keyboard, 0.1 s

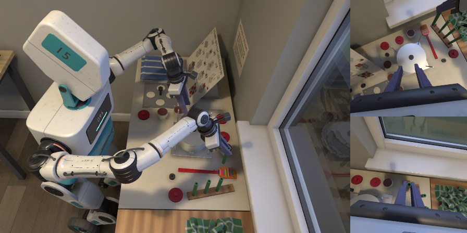R 264 955 585, 57 82 -2, -3 -1 -100, 14. L 94 935 800, 30 95 -8, -25 0 -97, 42. Base. Camera 1172, 4 78 62, 100 -5 0

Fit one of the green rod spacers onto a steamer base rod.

R> a11 r14 w23 q4 x14 L> a9 r17 w6 k1 l3
